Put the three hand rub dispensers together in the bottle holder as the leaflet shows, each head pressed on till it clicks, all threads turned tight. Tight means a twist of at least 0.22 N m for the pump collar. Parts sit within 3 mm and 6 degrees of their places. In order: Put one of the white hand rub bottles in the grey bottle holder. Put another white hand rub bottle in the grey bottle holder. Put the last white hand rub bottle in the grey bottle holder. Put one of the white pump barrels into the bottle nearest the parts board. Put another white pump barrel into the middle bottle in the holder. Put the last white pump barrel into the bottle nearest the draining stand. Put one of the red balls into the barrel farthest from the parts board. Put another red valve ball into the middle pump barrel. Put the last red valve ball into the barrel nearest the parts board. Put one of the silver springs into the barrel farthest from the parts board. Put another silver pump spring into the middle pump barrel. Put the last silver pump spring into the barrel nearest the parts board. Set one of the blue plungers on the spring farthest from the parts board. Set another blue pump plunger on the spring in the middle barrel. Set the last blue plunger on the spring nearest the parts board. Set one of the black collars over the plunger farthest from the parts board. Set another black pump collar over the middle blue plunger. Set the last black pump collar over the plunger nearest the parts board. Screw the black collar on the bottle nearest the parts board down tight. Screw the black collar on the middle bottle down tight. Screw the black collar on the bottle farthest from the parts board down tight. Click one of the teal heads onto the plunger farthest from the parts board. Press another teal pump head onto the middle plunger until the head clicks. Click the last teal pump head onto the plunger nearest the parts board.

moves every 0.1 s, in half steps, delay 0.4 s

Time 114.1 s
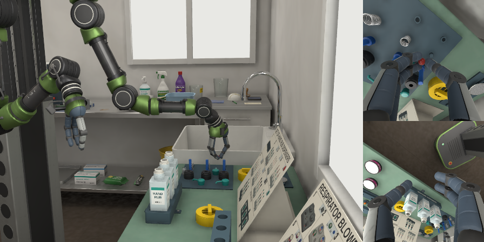C512 R412578547500600500443500582041t500470645i512529647m488528646e331567584 L533628672500600500594500534004t500511646i512489647m488491647e430562674

L412428385
L410430384
L411434382500498500500
L409442381
L409452381
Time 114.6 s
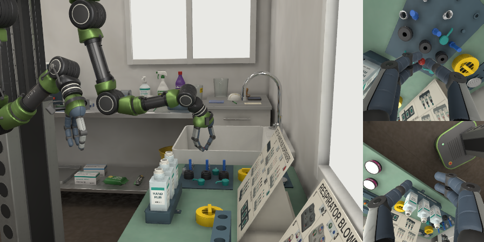C512 R412578547500600500443500582041t500470645i512529647m488528646e331567584 L516612651500600500594500535004t500511646i512489647m488491647e417565670

L414462386
L426478402
L439492422
L458502448
L475506469499500502500
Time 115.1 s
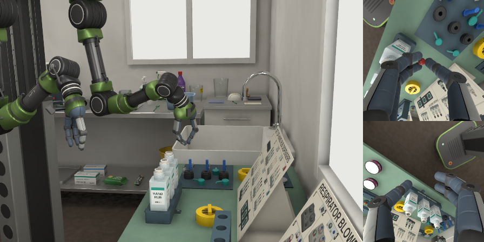C512 R412578547500600500443500582041t500470645i512529647m488528646e331567584 L497598625501600500593499536004t500511646i512489647m488491647e412566666

L489506486
hold
L498500499
hold
hold
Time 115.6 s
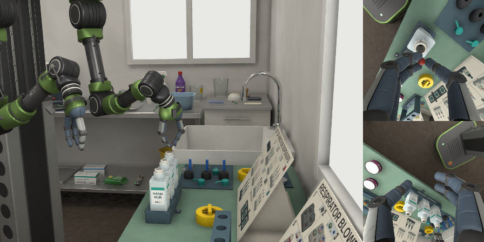C512 R412578547500600500443500582041t500470645i512529647m488528646e331567584 L483595607500600500593499536004t500511646i512489647m488491647e411565661

hold
hold
L498498504
hold
hold
L499500502
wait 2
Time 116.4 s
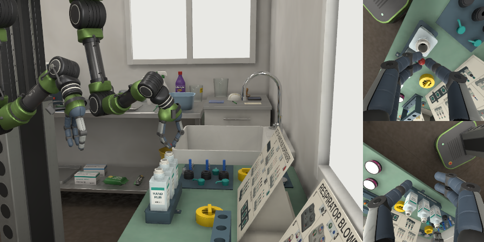C512 R412578547500600500443500582041t500470645i512529647m488528646e331567584 L483596606500600500593500536004t500511646i512489647m488491647e411565661

L497502507
L493504515
L491510520
L491514520
L492516516
L494516513
L497512507
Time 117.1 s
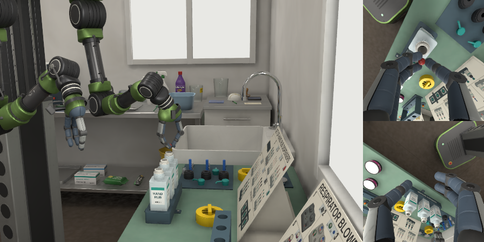C512 R412578547500600500443500582041t500470645i512529647m488528646e331567584 L483596607500600500593500536004t500511646i512489647m488491647e410566662

L498508504
hold
hold
hold
Lt500497499i500504499
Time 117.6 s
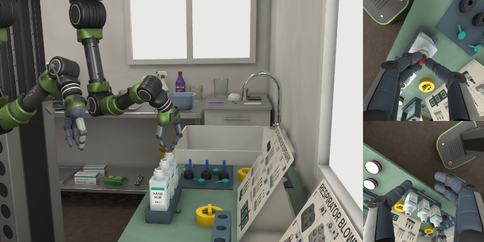C512 R412578547500600500443500582041t500470645i512529647m488528646e331567584 L481600610500600500593500536004t500511646i512489647m488491647e408566665

Lt500499500i500501500m500501500
Lt500501500i500499500m500499500
Lt500502500i500498500m500498500
Lt500503500i500496500m500496500
Lt500504500i500495500m500495500
Lt500511499i500489499m500488499
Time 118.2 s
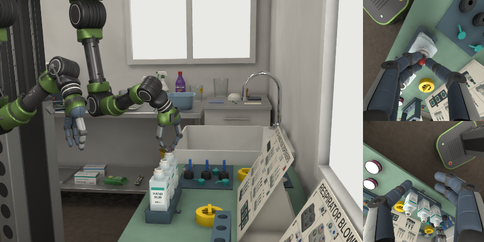C512 R412578547500600500443500582041t500470645i512529647m488528646e331567584 L481600610500600500593500536005t500511646i512489648m488490648e408566665

Li500491499m500490499
Lt500507499i500494499
Lm500497500
L499498502500498500500
L500488509500490500500
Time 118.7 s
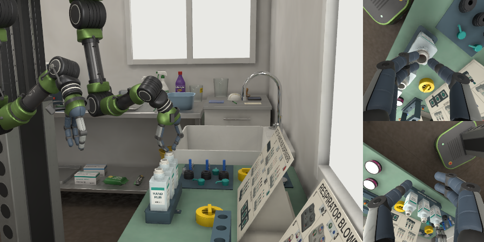C512 R412578547500600500443500582041t500470645i512529647m488528646e331567584 L481600610500600500593500536015t500516646i512484648m488485647e408566665

L502480519499478497500
L506480531491456491500
L508486541483436484500
L508496550471422476500
L508506554462414472500
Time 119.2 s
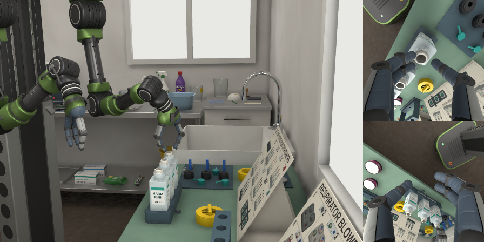C512 R412578547500600500443500582041t500470645i512529647m488528646e331567584 L482600610500600500593500538028t500523645i512478647m488478647e408566665

L508512554453412472500
L507514552449410477500
L506516545447410487500
L507516538445408495500
L507516534446408502500
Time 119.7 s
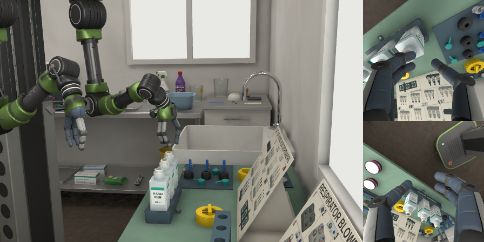C512 R412578547500600500443500582041t500470645i512529647m488528646e331567584 L484598620518597486561501579028t500523645i512478647m488478647e404567670

L506514529447408506500
L503512528447408509500
L502512525448406512500
L503512523449406516500
L503512521450406519500
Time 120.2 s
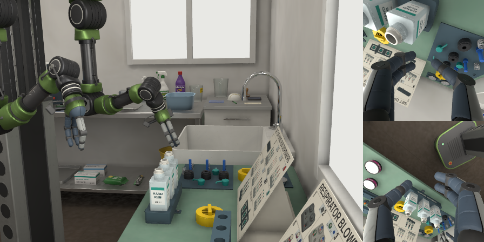C512 R412578547500600500443500582041t500470645i512529647m488528646e331567584 L486601628541586469499534594028t500523645i512478647m488478647e396568677

L503512521451406520500
L503512521454406523500
L503512521456406524500
L505512522457406527500
L505512522456406528500
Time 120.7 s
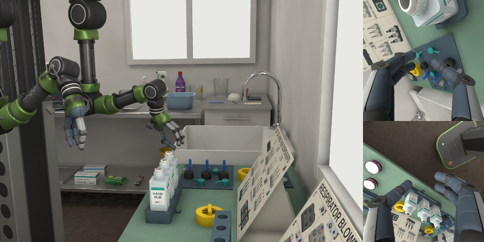C512 R412578547500600500443500582041t500470645i512529647m488528646e331567584 L488604633554579471439561551028t500523645i512478647m488478647e393568679

L505512522457406531500
L507512523461406533500
L506514525464406534500
L508516526467406538500
L509518528468406540500
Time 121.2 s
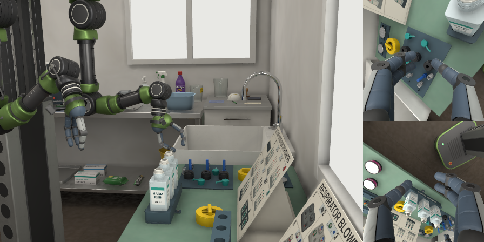C512 R412578547500600500443500582041t500470645i512529647m488528646e331567584 L489607638555582485417551477028t500523645i512478647m488478647e393568678

L510520531474408543500
L509522533477408545500
L511524534482406544500
L512526536485402542500
L511528538490400537500
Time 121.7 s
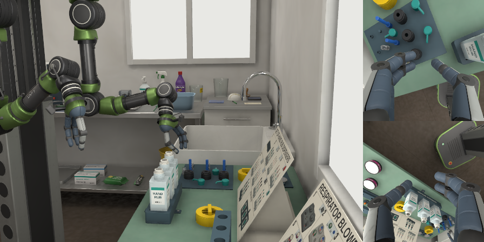C512 R412578547500600500443500582041t500470645i512529647m488528646e331567584 L491611643537593495447517417028t500523645i512478647m488478647e395568677

L511528538494398528500
L509530537495396520500
L507532536497394512500
L507532536500396504500
L508530535502402501500
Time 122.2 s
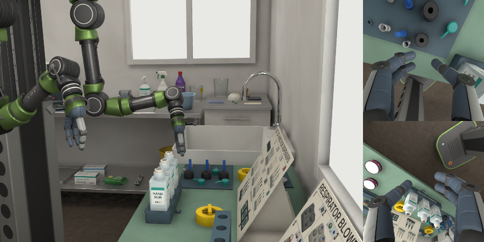C512 R412578547500600500443500582041t500470645i512529647m488528646e331567584 L493616650510600499507499400028t500523645i512478647m488478647e400568676

L506528531501420498500
L507526528501438498500
L503524521501464498500
L502520519
hold
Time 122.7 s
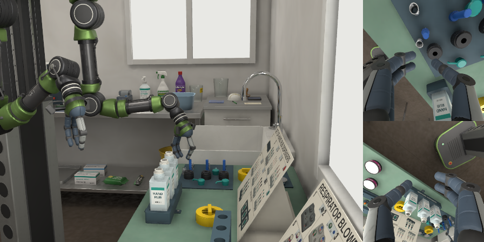C512 R412578547500600500443500582041t500470645i512529647m488528646e331567584 L495624659499600500580501440028t500523645i512478647m488478647e396568676

L499504506500498500500
hold
L499498502500500500500
hold
hold
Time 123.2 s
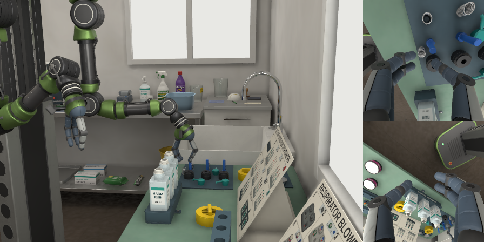C512 R412578547500600500443500582041t500470645i512529647m488528646e331567584 L496628663500600500591500458028t500523645i512478647m488478647e394568677

L496514498t500497500i500503500m500503500
L495532497t500497499i500503499m500503499
L494546499t500497500i500503500m500503500
L496550500t500498499i500502499m500502499
L497540501t500499500i500501500m500501500
L497528501t500498500i500502500m500502500
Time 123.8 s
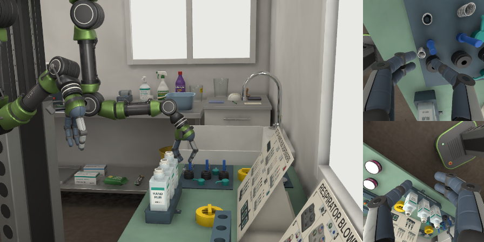C512 R412578547500600500443500582041t500470645i512529647m488528646e331567584 L496629664500600500591500458028t500523645i512478647m488478647e395568677

L497514501t500502501i500499501m500499501
Lt500498500i500502500m500502500
Lt500501500i500499500m500499500
L498500499
Li500499500m500499500
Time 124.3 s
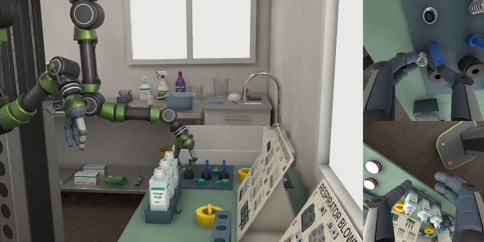C512 R412578547500600500443500582041t500470645i512529647m488528646e331567584 L496639663500600500591500458021t500519645i512482646m488481646e395568676

Lt500497500i500504500m500504500
hold
Li500505500m500505500
Lt500496500i500505500m500505500
L497498501i500505500m500505500
Lt500496500i500505500m500505500
Lt500499500i500501500m500501500
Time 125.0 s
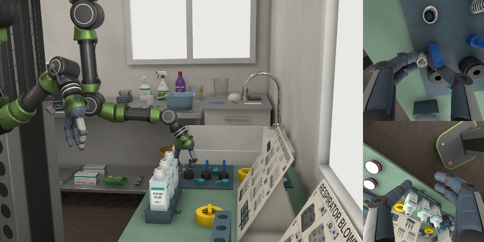C512 R412578547500600500443500582041t500470645i512529647m488528646e331567584 L496639663500600500591500458018t500518645i512483646m488483646e395568676

Lt500496498i500503498m500502498
L497496501
L497480501t500494498i500505498m500504498
L496460500t500495499m500504499
L486440498500504500500
L470428488500508500500
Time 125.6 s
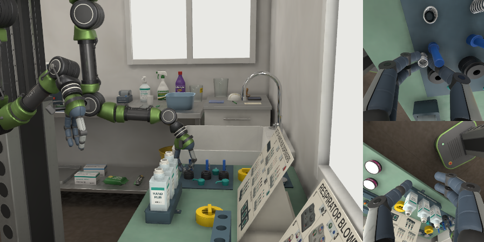C512 R412578547500600500443500582041t500470645i512529647m488528646e331567584 L496639663500600500591500458012t500516646i512487647m488487647e395568676

L450414464501514503500
L437404436502522505500
L432400407504530506500
L435404389505536509500
L439412373507538510500
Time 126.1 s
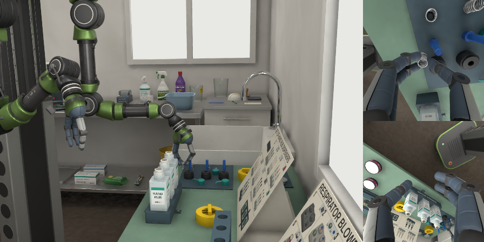C512 R412578547500600500443500582041t500470645i512529647m488528646e331567584 L495632663500600500590500457011t500515645i512487647m488487646e392568677

L444418364507540510500
L449424358507542510500
L451430352507542510500
L455434348507542508500
L457440344507542508500
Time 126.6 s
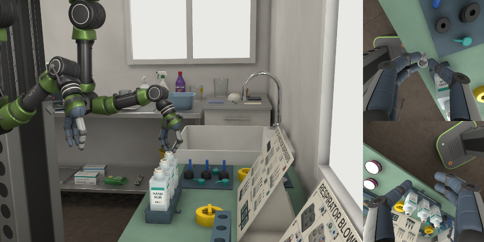C512 R411578547500600500443500582041t500470645i512529647m488528646e331567584 L480610643496600504578506438011t500515645i512487647m488487646e388567679

L461446341507542508500
L464454338507542508500
L470462335508540506500
L475472334506538505500
L484486339507534503500
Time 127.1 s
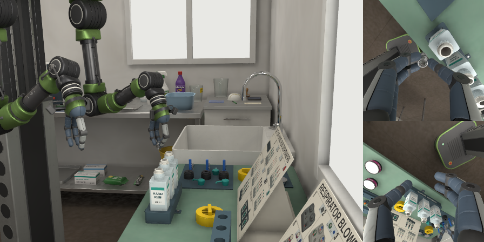C512 R412578547500600500443500582041t500470645i512529647m488528646e331567584 L471597615493599512558514420011t500515645i512487647m488487646e403567672

L492500349505528503500
L502514376504520502500
L507524408500512500500
L511524443
L508520468
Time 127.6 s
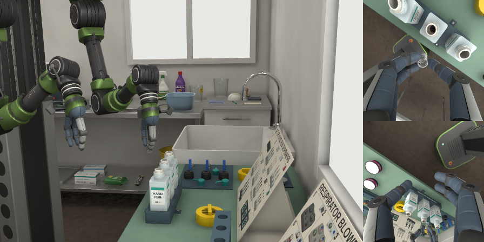C512 R412578547500600500443500582041t500470645i512529647m488528646e331567584 L465589580493598521531522407011t500515645i512487647m488487646e417561648

L507510485
hold
hold
hold
hold
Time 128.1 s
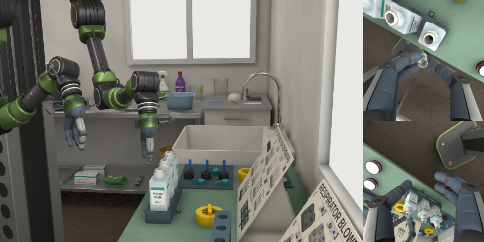C512 R411578547500600500443500582041t500470645i512529647m488528646e331567584 L466593557495597524519525405011t500515645i512487647m488487646e422553633

L509504509
L523506513
L533510515501500503500
L535510514
L528514511
L518516508
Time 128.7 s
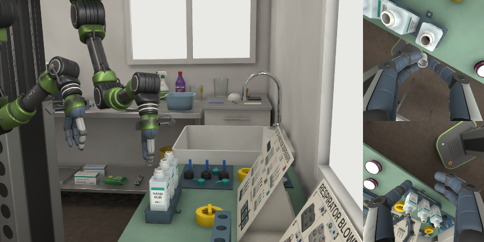C512 R411578547500600500443500582041t500470645i512529647m488528646e331567584 L467593556496597524519524405011t500515645i512487647m488487646e423553633

L509512504
L504510502
L501504498
L500502496498500499500
L499500497495500497500
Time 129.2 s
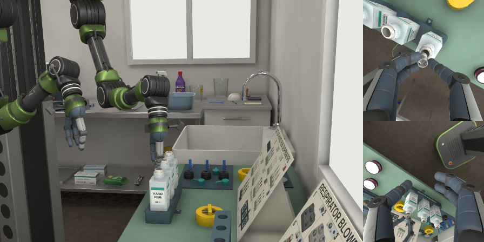C512 R412578547500600500443500582041t500470645i512529647m488528646e331567584 L473596559494597524519525405011t500515645i512487647m488487646e426552633

L499502502490500498500
L498504508484500497500
L498504510480500495500
L496506509482500496500
L497506507486500498500
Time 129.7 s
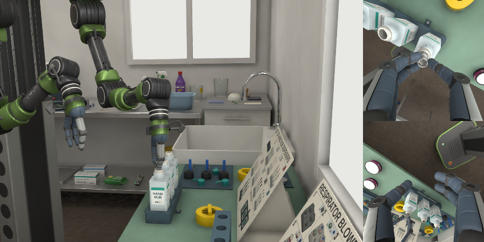C512 R411578547500600500443500582041t500470645i512529647m488528646e331567584 L474598558495597523519524405011t500515645i512487647m488487646e426552633

L497508505490500498500
L498510504492500498500
L497510505490500498500t500495498i500503499
L498508510487500499500
L498502508490500498500
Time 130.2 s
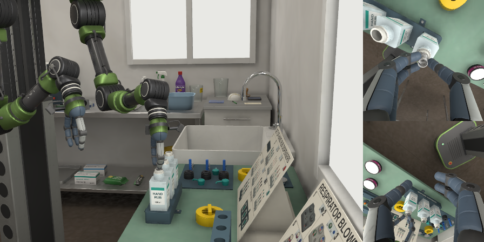C512 R411578547500600500443500582041t500470645i512529647m488528646e331567584 L474599559497599511519512403011t500515645i512487647m488487646e423556639

hold
hold
hold
Lt500496498m500503499
Lt500499500i500501500m500501500
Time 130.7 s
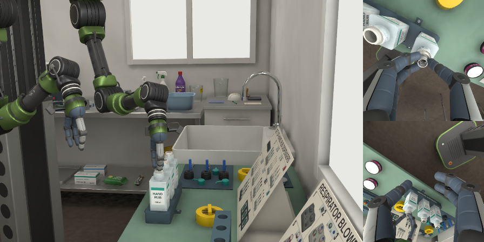C512 R412578547500600500443500582041t500470645i512529647m488528646e331567584 L474601560499600504520504402011t500515645i512487647m488487646e421559644

Lt500501500i500499500m500499500
Lt500502500i500498500m500498500
Lt500503500i500496500m500496500
Lt500504500i500495500m500495500
Lt500506500i500493500m500493500
